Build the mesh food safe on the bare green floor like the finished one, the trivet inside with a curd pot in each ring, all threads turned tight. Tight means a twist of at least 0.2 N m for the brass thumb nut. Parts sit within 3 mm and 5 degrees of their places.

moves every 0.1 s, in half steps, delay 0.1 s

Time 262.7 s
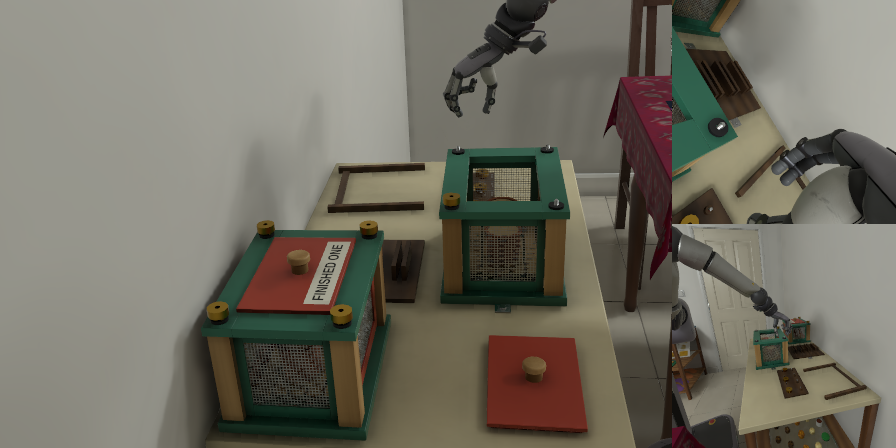C526 R551613588500600500400500495036t513515604i519564605m506564605r492534556e638534608

R523562578500482500500e513532533
R515590559502488499500e488530517
R508614537503494500500e463536511
R505626519e444538500
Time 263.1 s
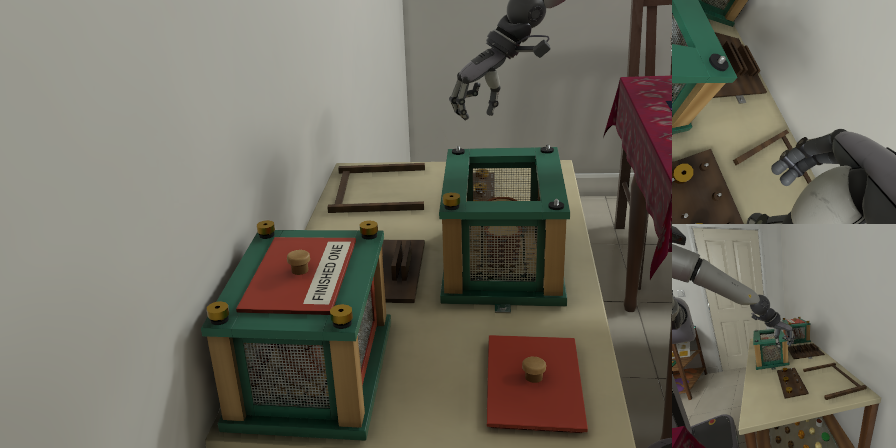C526 R555622603500600499401500484036t513515604i519564605m506564605r492534556e642542618

R502624506e429532487
R502614499e424528478
R502590496e433524479
R502564496e451522482
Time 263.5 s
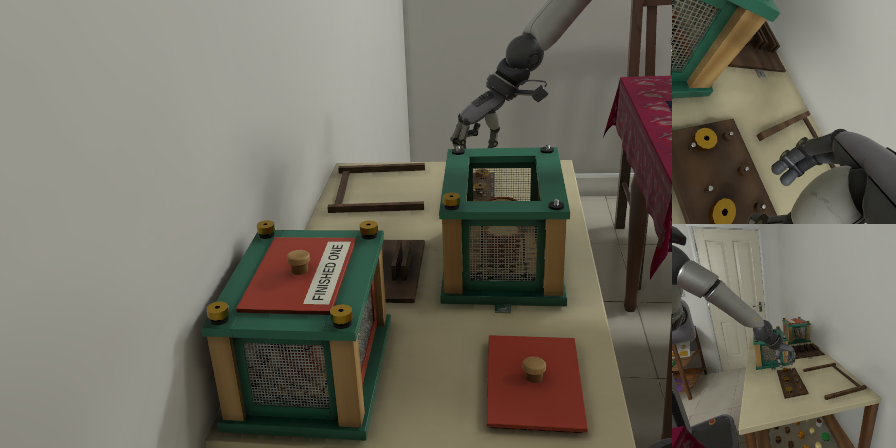C526 R556646606500600500401500484036t513515604i520564605m506564605r492534556e629549616

R500534497e471514489
R500514500e488508497
Re497502500
R502500499
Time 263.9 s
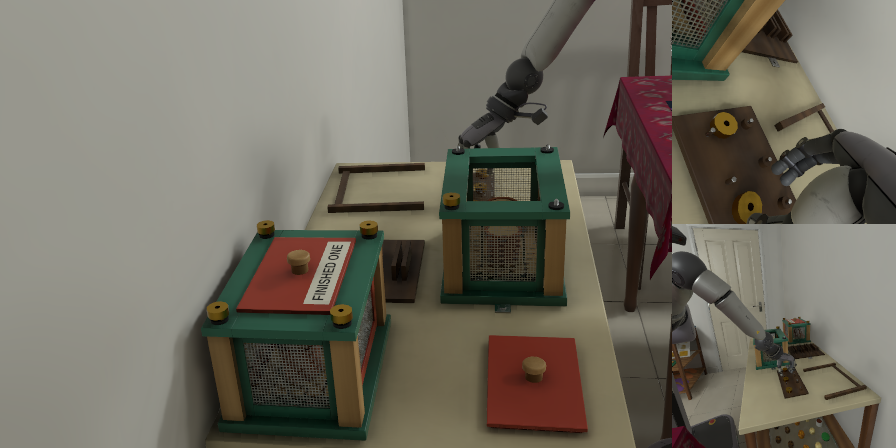C526 R556652606499600500401500483036t513515604i520564605m506564605r492534556e625551614

hold
hold
hold
hold
hold
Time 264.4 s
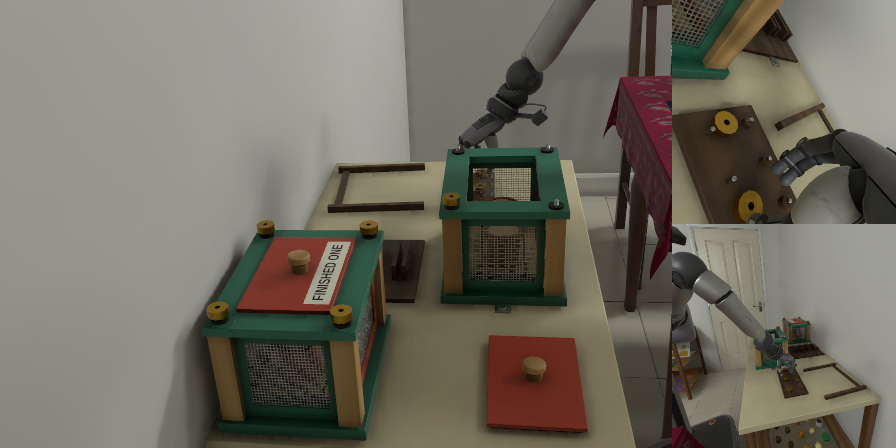C526 R556652606500600500401500483036t513515604i519564605m506564605r492534556e625551614

R500498497
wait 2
R504514499499500498500
R508530501499502498500
R507540502
R504538499
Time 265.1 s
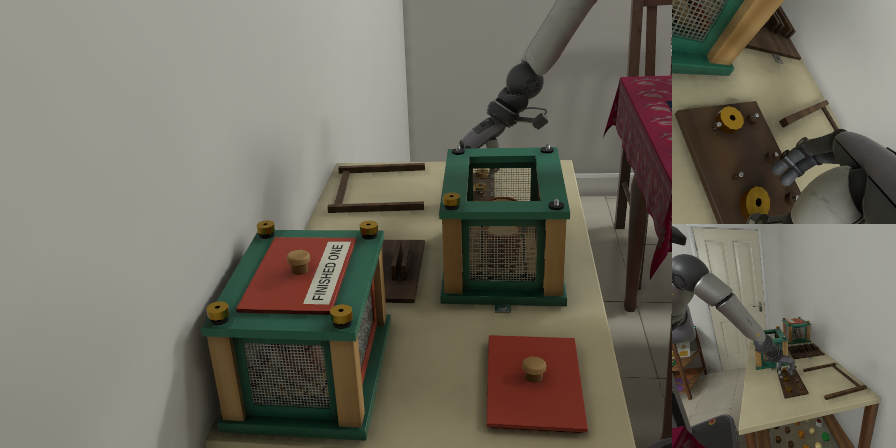C526 R556655606500600500401500484036t513515604i520564605m506564605r492534556e624552615

R502524499
hold
hold
Rt500504500i500497500m500496500
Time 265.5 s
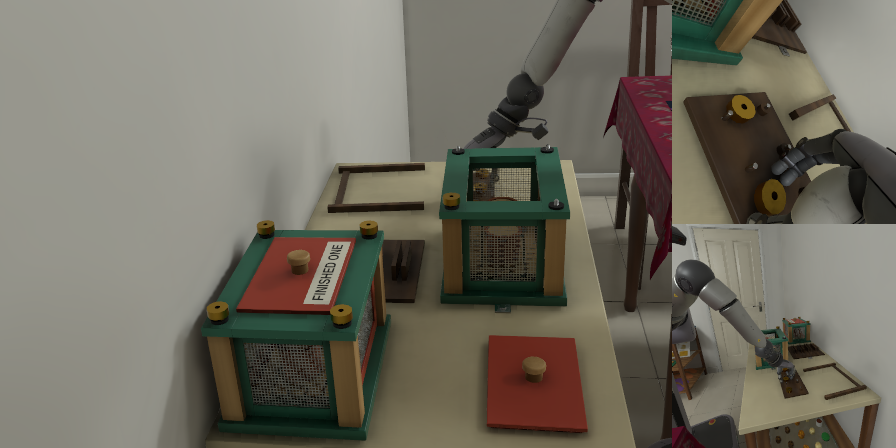C526 R556660607500600500401500484036t513515604i520564605m506564605r492534556e621555614

Ri500496500m500495500
Rt500504500i500496500m500495500
Rt500504500i500496500m500495500
Ri500496500m500495500
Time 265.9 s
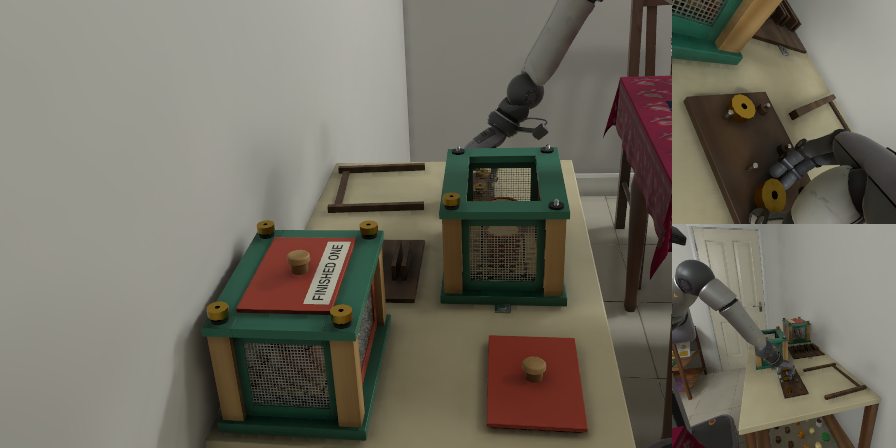C526 R557660607500600500401500484026t513520604i519559605m506558605r492534556e622555614

Rt500504500i500496500m500495500
Rt500504500i500496500m500495500
Rt500499500i500496500m500501500
Ri500498501m500501500
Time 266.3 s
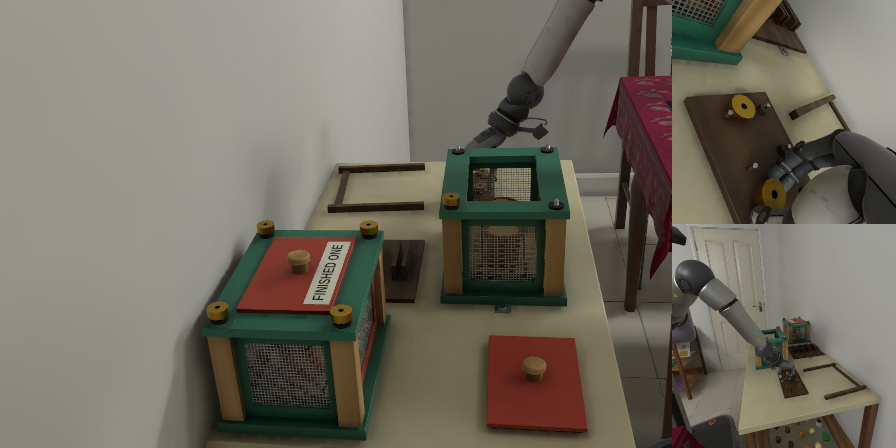C526 R557660607500600500401500484021t513521605i520555605m506554606r492534556e622555614

Rt500506499i500500499m500497499r500500499
Rt501510498i500499499m500495498r500500498
Rt500507499i500500499m500496499r500500497
Ri500499500
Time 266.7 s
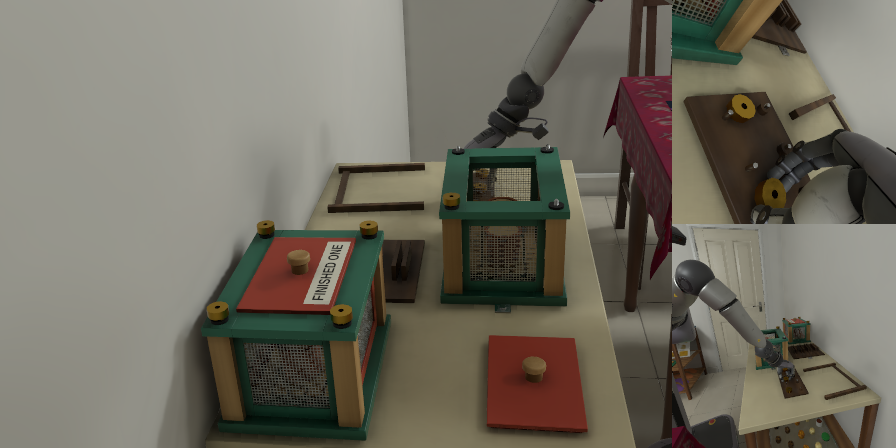C526 R557660607500600500401500484020t513522604i520555605m506554605r492534554e622555614

Rt500506499i500498500m499496499r500500498
Rt500507498i500497499m499495498r500500498
Rt500508498r500500498
Ri499497499m500495498r500500498
Rr500501498
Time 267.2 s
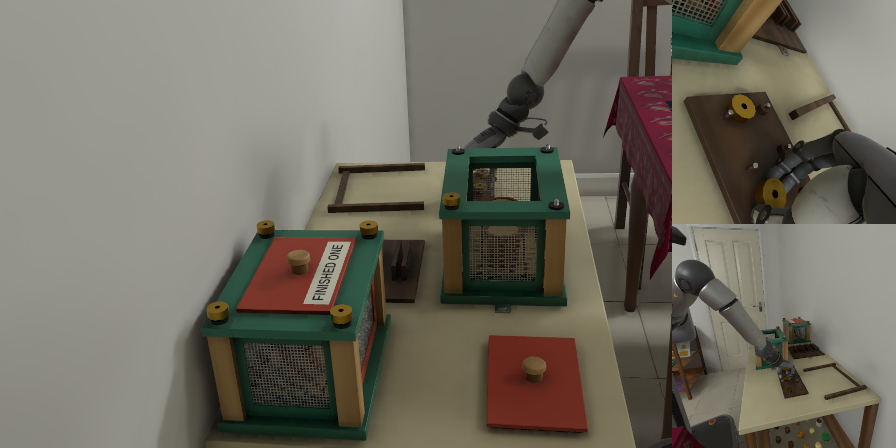C526 R557660607500600500401500484020t513522604i520555605m505554605r492534551e622555614

R500494497t500508498
R500474497m500494498r500501498
R500444497t500509498
R502410499i500496499
